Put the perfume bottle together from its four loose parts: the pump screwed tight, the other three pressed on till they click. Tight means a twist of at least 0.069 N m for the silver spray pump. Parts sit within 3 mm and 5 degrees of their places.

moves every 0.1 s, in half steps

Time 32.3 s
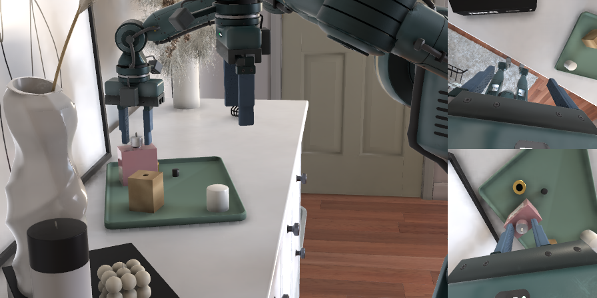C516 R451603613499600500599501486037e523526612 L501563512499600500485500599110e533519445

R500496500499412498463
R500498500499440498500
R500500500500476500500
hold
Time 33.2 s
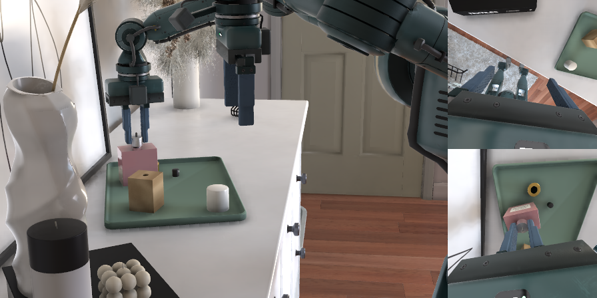C516 R451603613500600499597501526023e523527613 L501563512499600500485500599110e533519445

R500512500500578500500
R500510500501590502500
R500508500501586502500e499494494
R500506500500554500500
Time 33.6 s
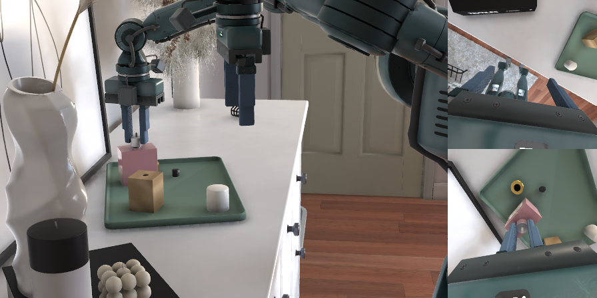C516 R451603613500600500594500465023e522525611 L501563512499600500485500599110e533519445

hold
hold
R500500500
hold
hold
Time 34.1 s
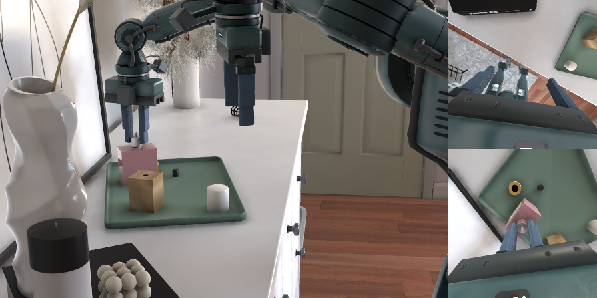C516 R451603613500600500592500462023e522525610 L501563512499600500485500599110e533519445

hold
R500500500500500500514
hold
hold
hold
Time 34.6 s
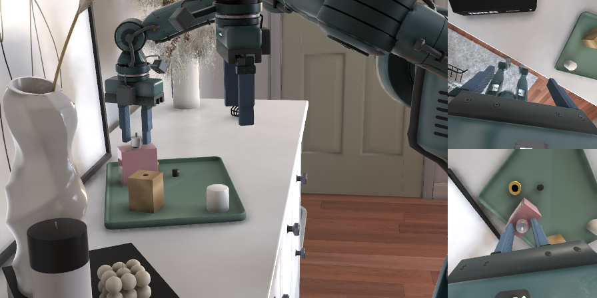C516 R451603613500600500592500462037e522525610 L501563512499600500485500599110e533519445

R500500500500498500500
R500502500500470500500
R500502500500434500500
R500502500500416500500
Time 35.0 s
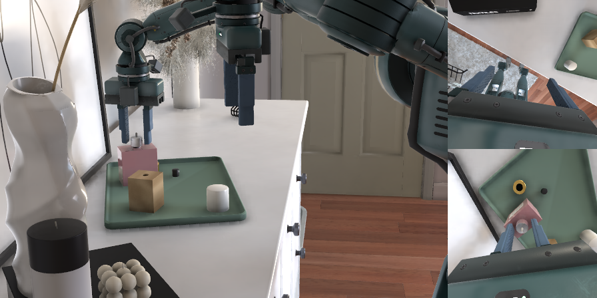C516 R451603613500600500599500486037e522526611 L501563512499600500485500599110e533519445

R500498500500412500463
R500498500499440498500
R500500500502478499500
R500500500500496500500
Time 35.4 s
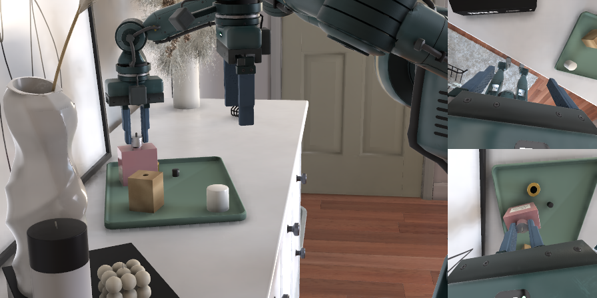C516 R451603614500600500596501529023e523527613 L501563512499600500485500599110e533519445

hold
hold
hold
hold
R500508500500538500500
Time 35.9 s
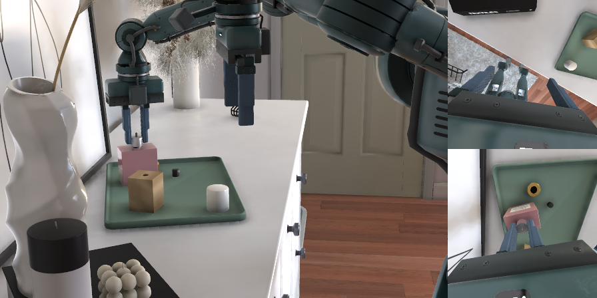C516 R451603613500600499597501526023e523527613 L501563512499600500485500599110e533519445

R500512500501578502500
R500510500501592502500
R500508500498586501500e498496494
R500506500498554501500
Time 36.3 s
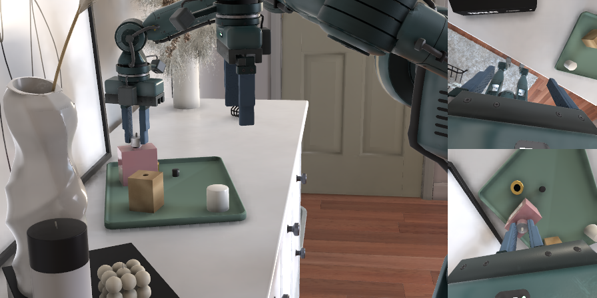C516 R451603614500600500593500464023e522525611 L501563512499600500485500599110e533519445

R500506500500520500500
hold
hold
R500500500
hold
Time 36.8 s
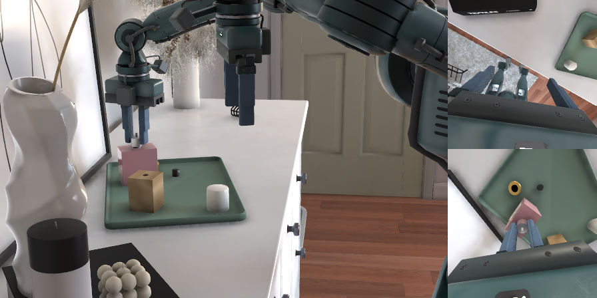C516 R451603613500600500592500461023e522525610 L501563512499600500485500599110e533519445

hold
hold
R500500500500500500514
hold
hold
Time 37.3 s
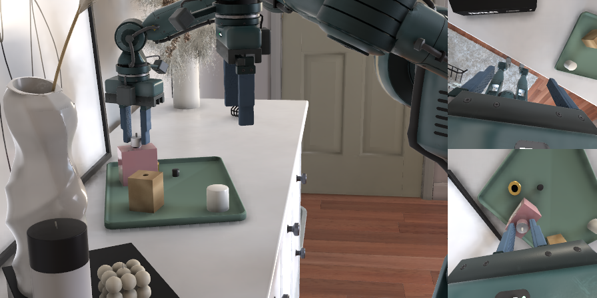C516 R451603613500600500592500461035e522525610 L501563512499600500485500599110e533519445

hold
R498500501500498500500
R500502500500468500500
R502504499500428500500
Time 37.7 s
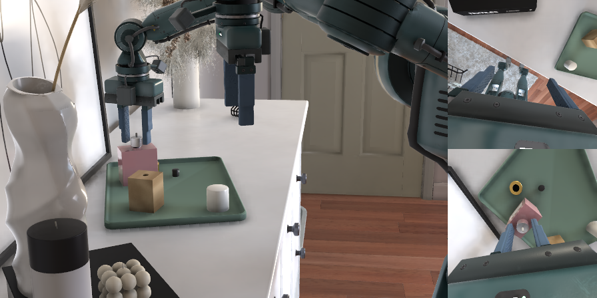C516 R451603613500600500595500470037e522525611 L501563512499600500485500599110e533519445

R500500500499408498500
R500498500499406498463
R500498500500436500500
R500500500502476499500
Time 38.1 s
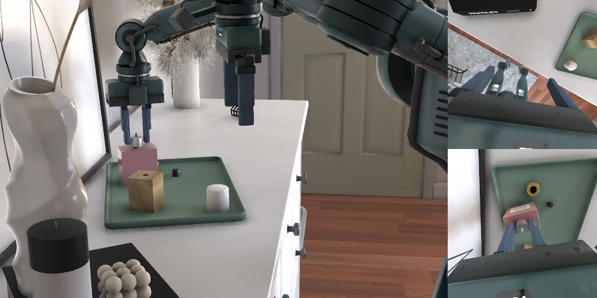C516 R451603614500600499595501531025e523527613 L501563512499600500485500599110e533519445

hold
R500500500500500500500
hold
hold
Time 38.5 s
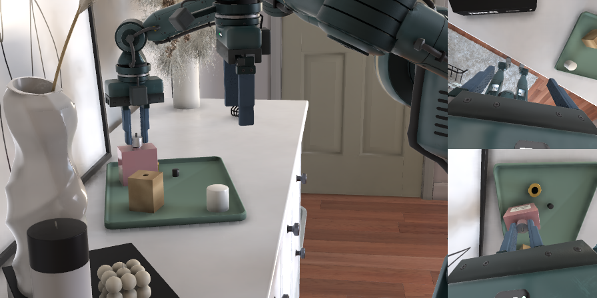C516 R451603613500600500594500533023e523527613 L501563512499600500485500599110e533519445

R500506500500540500500
R500512500501582502500
R500510500501596502500
R500506500499590503500e499492494
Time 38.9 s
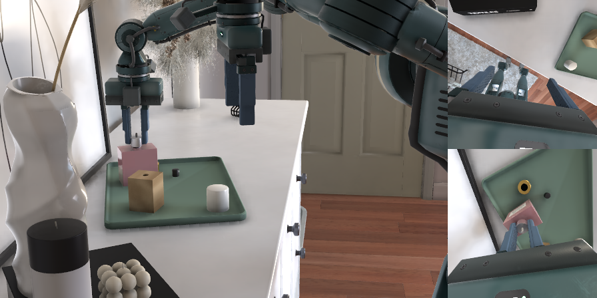C516 R451603613500600500599500485023e522525611 L501563512499600500485500599110e533519445

R500506500498556501500
hold
R500506500500504500500
hold
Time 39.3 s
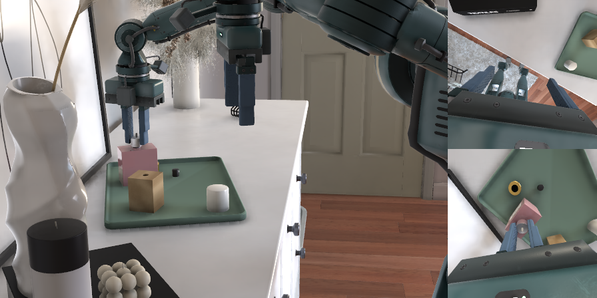C516 R451603614500600500592500461023e522525610 L501563512499600500485500599110e533519445

R498502501
hold
hold
hold
R500500500
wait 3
R500500500500500500514
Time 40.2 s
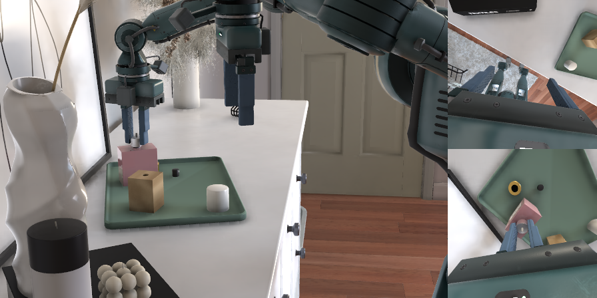C516 R451603614500600500592500461023e522525610 L501563512499600500485500599110e533519445

hold
hold
hold
hold
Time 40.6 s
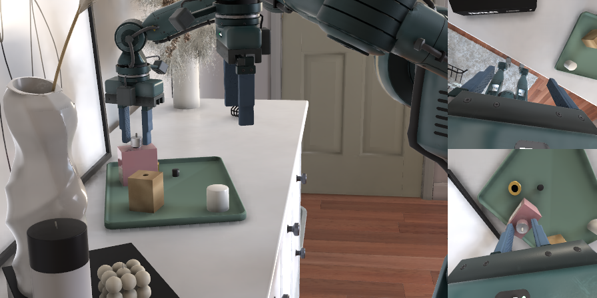C516 R451603614500600500592500461037e522525610 L501563512499600500485500599110e533519445

R500502500500474500500
R500502500500436500500
R500500500500414500500
R500498500499406498463
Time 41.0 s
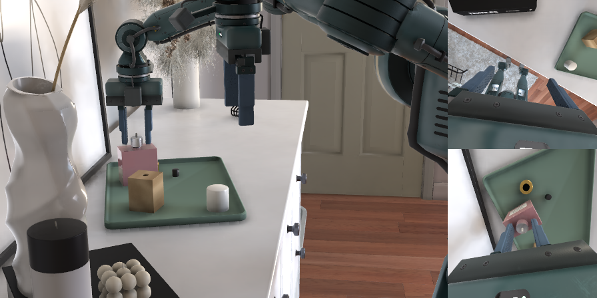C516 R451603613499600500600501510036e523526612 L501563512499600500485500599110e533519445

R500498500501430497500
R500498500502470499500
hold
hold
hold
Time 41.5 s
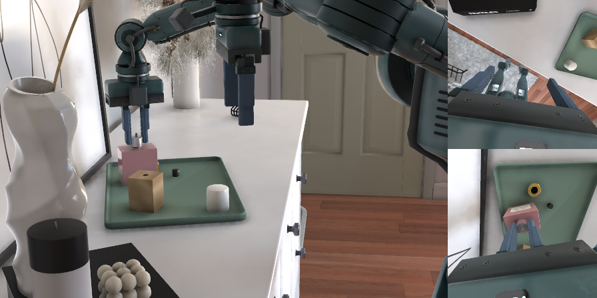C516 R451603613500600500595500532023e523527612 L501563512499600500485500599110e533519445

R500506500498540501500
R500512500499580503500
R500510500501596502500
R500508500501590502500e498498496
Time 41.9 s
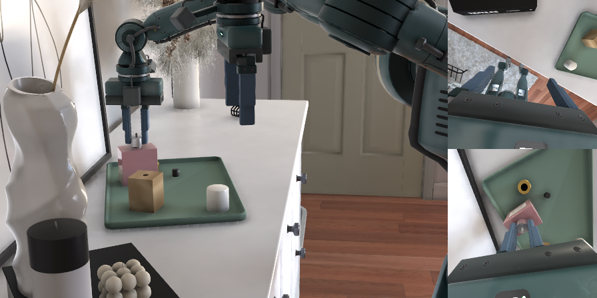C516 R451603613499600500599501485023e522525610 L501563512499600500485500599110e533519445

R500506500500556500500e502502504
hold
hold
R500506500500502500500
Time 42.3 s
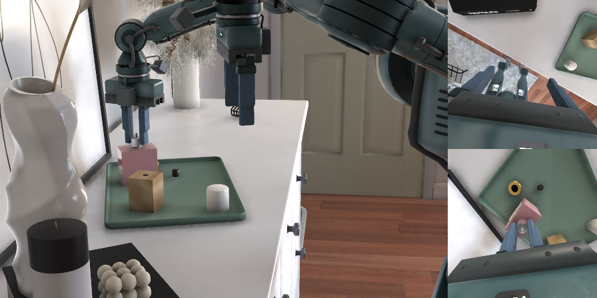C516 R451603613500600500592500461023e522525611 L501563512499600500485500599110e533519445

hold
hold
R500500500
hold
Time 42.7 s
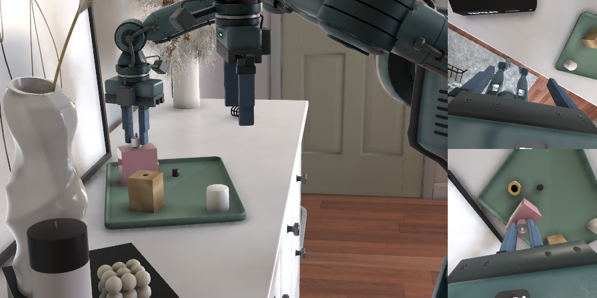C516 R451603613500600500592500461023e522525611 L501563512499600500485500599110e533519445

hold
hold
R500500500500500500514
hold
hold
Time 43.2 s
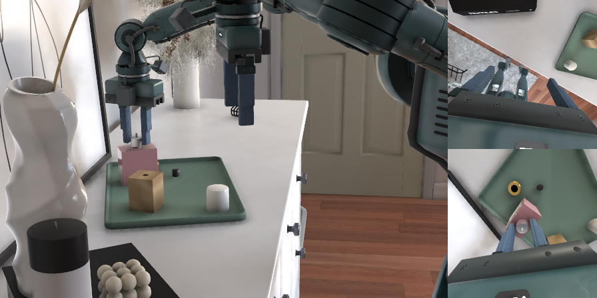C516 R451603614500600500592500460036e522525611 L501563512499600500485500599110e533519445

hold
R498500501500498500500
R500502500500468500500
R501502497500430500500
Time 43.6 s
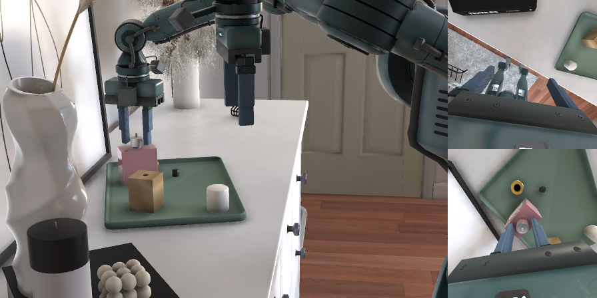C516 R451603613500600500597500477037e522526611 L501563512499600500485500599110e533519445

R500500500500412500500
R500498500499410498463
R501498502499438498500
R500500500500476500500
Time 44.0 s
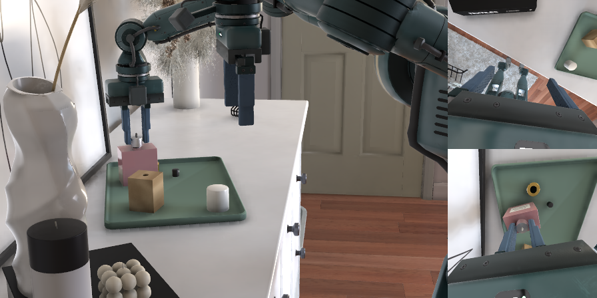C516 R451603613500600499595500530023e523527613 L501563512499600500485500599110e533519445

hold
hold
hold
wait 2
R500508500500538500500
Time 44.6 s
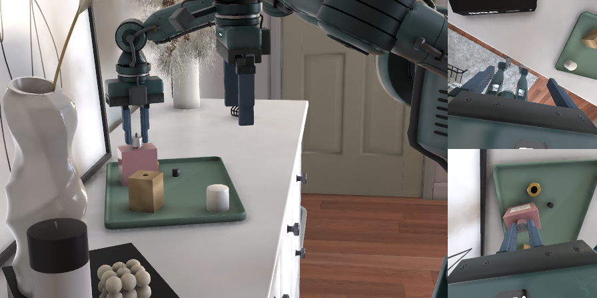C516 R451603613500600499596500526023e523527613 L501563512499600500485500599110e533519445

R500512500501578502500
R500510500501592502500
R500508500498586501500e500496496
R500506500500552500500
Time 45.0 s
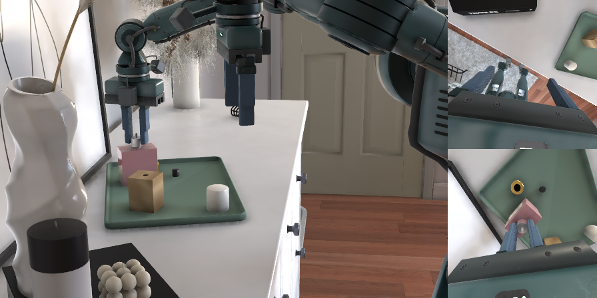C516 R451603613500600500594500465023e522525611 L501563512499600500485500599110e532519445

R500506500500520500500
hold
hold
R500500500
hold
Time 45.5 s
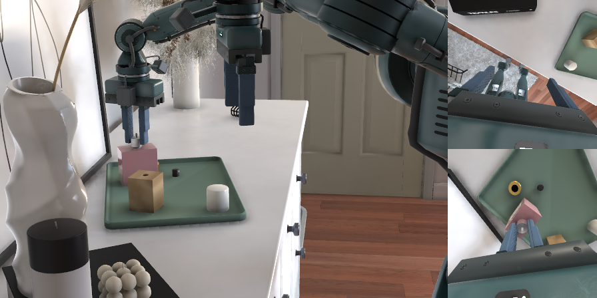C516 R451603613500600500592500462023e522525611 L501563512499600500485500599110e533519445

hold
hold
R500500500500500500514
hold
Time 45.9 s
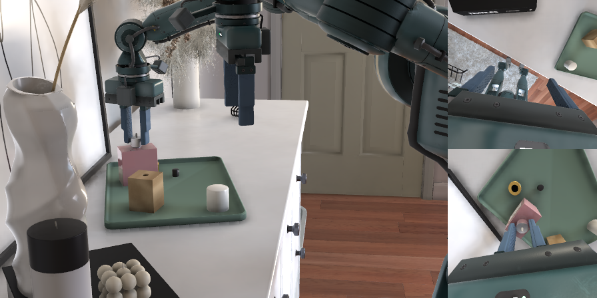C516 R451603613500600500592500462032e522525611 L501563512499600500485500599110e533519445

hold
hold
R498500501500498500500
R500502500500468500500
R502504499500432500500
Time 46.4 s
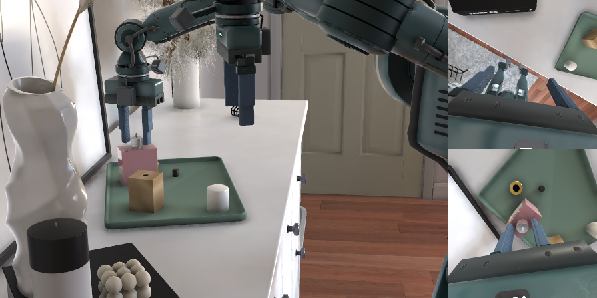C516 R451603613500600500596500471037e522526611 L501563512499600500485500599110e533519445

R500500500500414500500
R500498500499412498463
R500498500499440498500
R500500500500476500500
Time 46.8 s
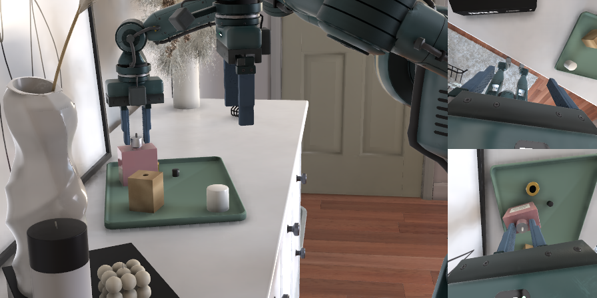C516 R451603613500600499596500528024e523527613 L501563512499600500485500599110e533519445

hold
hold
hold
R500508500500538500500
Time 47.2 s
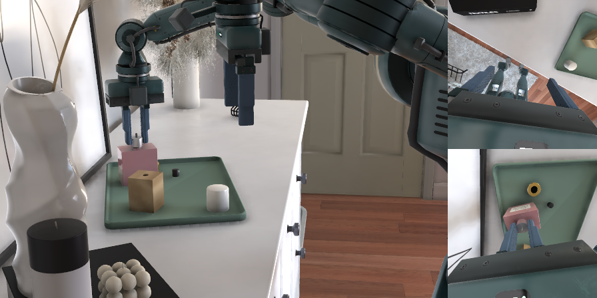C516 R451603613500600499596500527023e523527613 L501563512499600500485500599110e533519445

R500512500501578502500
R500512500501592502500
R501508502500586500500e499496494
R501508502500552500500
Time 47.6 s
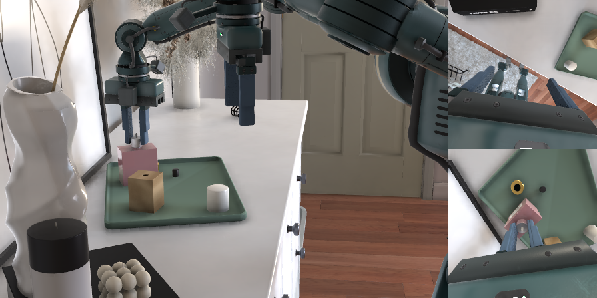C516 R451603613500600500594500466023e522525611 L501563512499600500485500599110e532519445

R500508500500520500500
hold
hold
R500504500
R500500500500500500514
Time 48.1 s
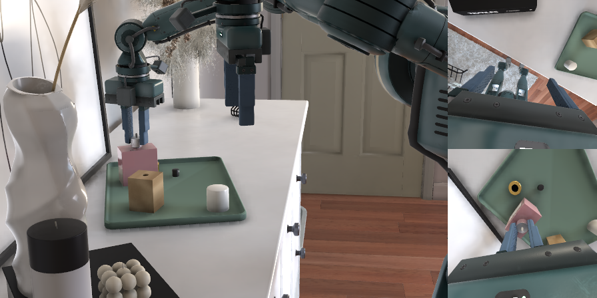C516 R451603613500600500593500462023e522525611 L501563512499600500485500599110e532519445

hold
hold
hold
R500498500500494500500
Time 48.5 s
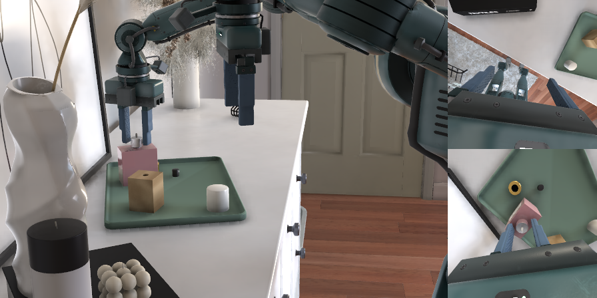C516 R451603613500600500593500463037e522525611 L501563512499600500485500599110e533519445

R500500500500462500500
R500500500500426500500
R500500500499412498500
R500500500499416498463
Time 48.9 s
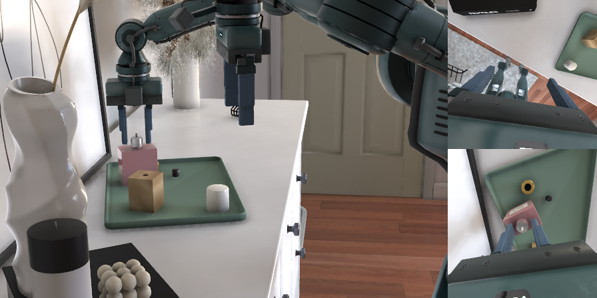C516 R451603613500600500599500515036e523526612 L501563512499600500485500599110e533519445

R501500502500448500500
R500500500500482500500
R500500500
hold
hold
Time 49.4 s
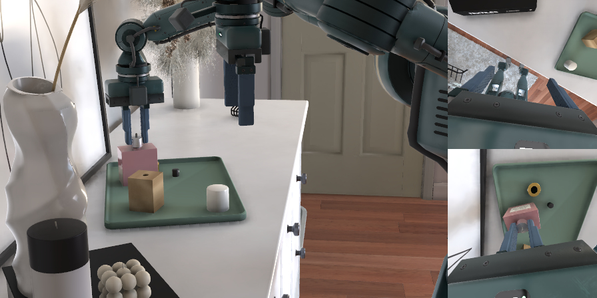C516 R451603613500600499595501530023e523527613 L501563512499600500485500599110e533519445

R500506500500538500500
R500512500501576502500
R500510500501590502500
R500508500500586500500e499496492
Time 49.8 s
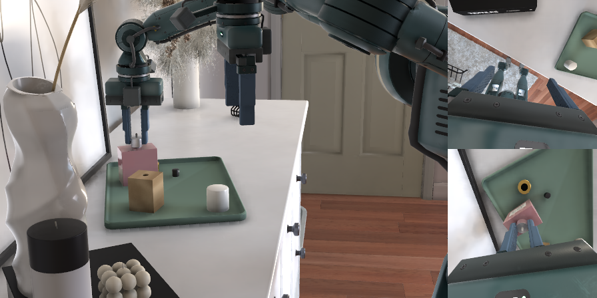C516 R451603613499600500599501486023e522526611 L501563512499600500485500599110e532519445

R500506500500554500500
R500506500498520501500
hold
hold
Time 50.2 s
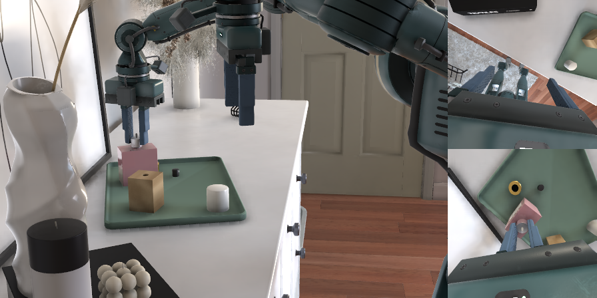C516 R451603613500600500593500463023e522525611 L501563512499600500485500599110e532519445

R500500500500500500500
hold
hold
hold
R500500500500500500514
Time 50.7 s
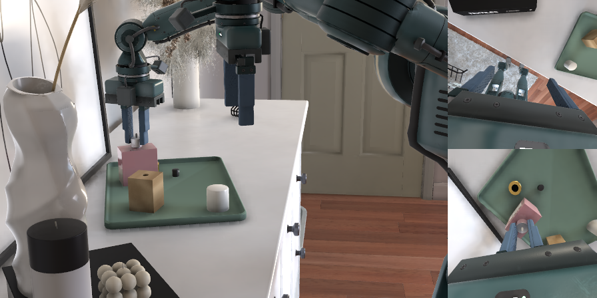C516 R451603613500600500593500463023e522525611 L501563512499600500485500599110e533519445

hold
hold
hold
R500502500500486500500
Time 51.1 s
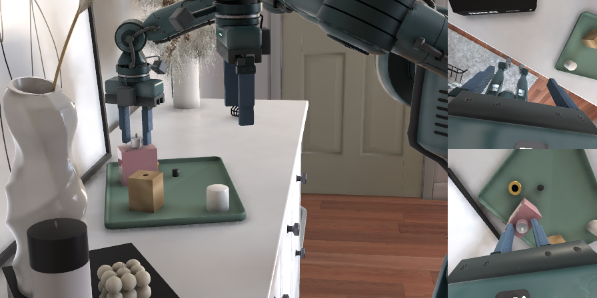C516 R451603613500600500593500464037e522525611 L501563512499600500485500599110e533519445

R500502500500452500500
R500502500500422500500
R500500500502412499500
R500498500501424497463
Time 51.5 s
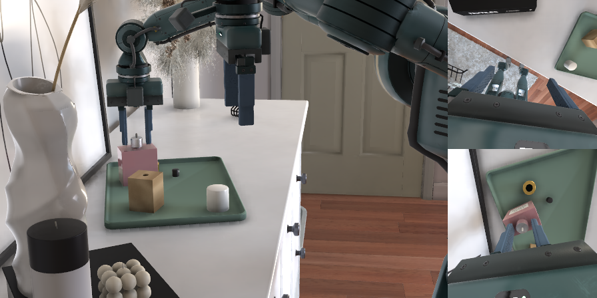C516 R451603613499600500598501519036e523526613 L501563512499600500485500599110e533519445

R500498500499460498500
R500500500500490500500
hold
R500502500500500500500
hold
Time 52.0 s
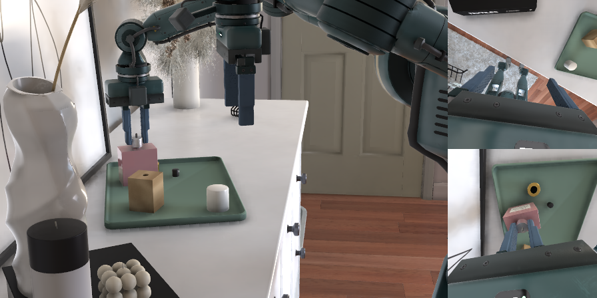C516 R451603613500600500596500529023e523527613 L501563512499600500485500599110e533519445

hold
hold
R500508500500538500500
R500512500501576502500
R500510500499590503500
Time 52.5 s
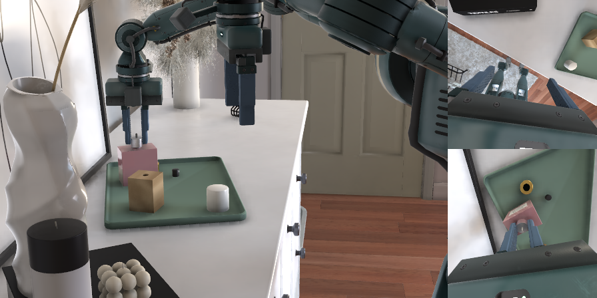C516 R451603613499600500600501494023e522526612 L501563512499600500485500599110e532519445

R500506500498586501500e500496496
R500506500500554500500
R500506500500520500500
hold
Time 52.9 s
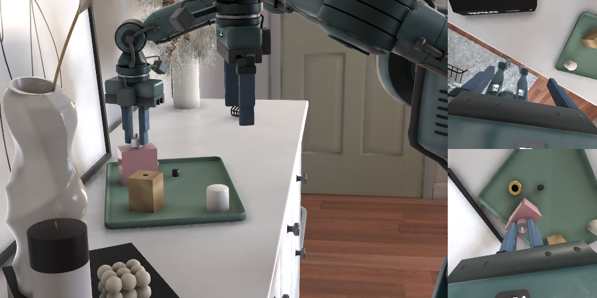C516 R451603613500600500592500462023e522525611 L501563512499600500485500599110e532519445

R500506500500502500500
hold
hold
R500500500
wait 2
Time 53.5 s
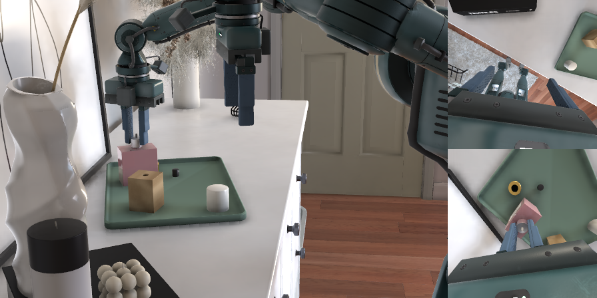C516 R451603613500600500592500461023e522525611 L501563512499600500485500599110e532519445

hold
R500500500500500500514
hold
hold
hold
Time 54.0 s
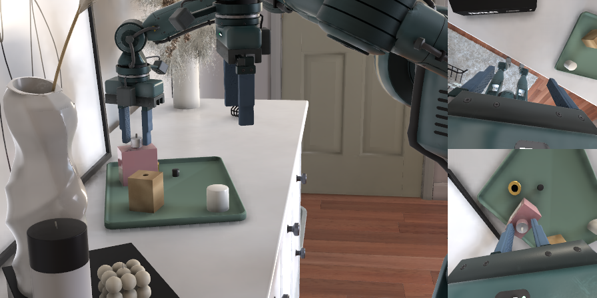C516 R451603613500600500592500461037e522525611 L501563512499600500485500599110e533519445

R498500501500498500500
R500502500500468500500
R500502500500432500500
R500500500499412498500
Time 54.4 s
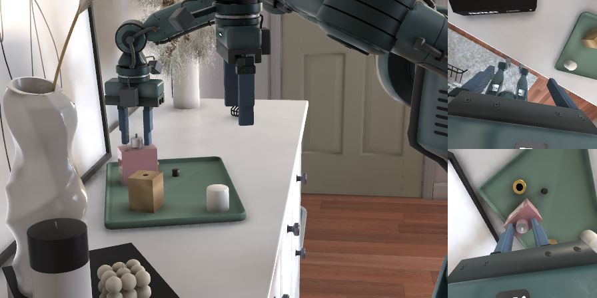C516 R451604613499600500599501486037e522526612 L501563512499600500485500599110e533519445

R500498500499410498463
R500498500500440500500
R502500499500476500500
R500500500
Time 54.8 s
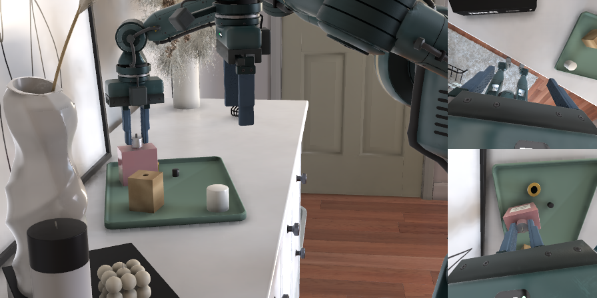C516 R451603613499600499595501530023e523527613 L501563512499600500485500599110e533519445

hold
hold
R500506500500540500500
R500512500500578500500
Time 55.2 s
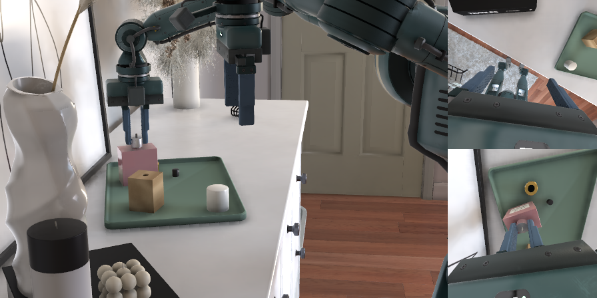C516 R451603613499600500599501511023e523527613 L501563512499600500485500599110e532519445

R500510500501590502500
R500508500501586502500e500494496
R500506500500554500500
R500506500500520500500
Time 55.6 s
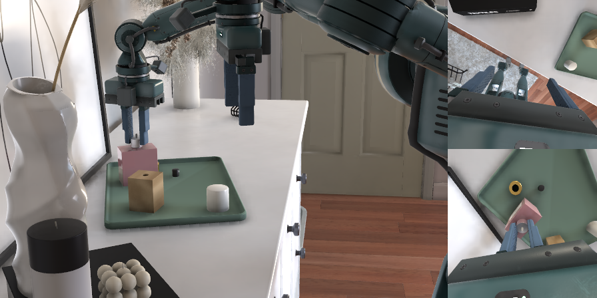C516 R451603613500600500593500463023e522525611 L501563512499600500485500599110e532519445

hold
hold
R500500500
hold
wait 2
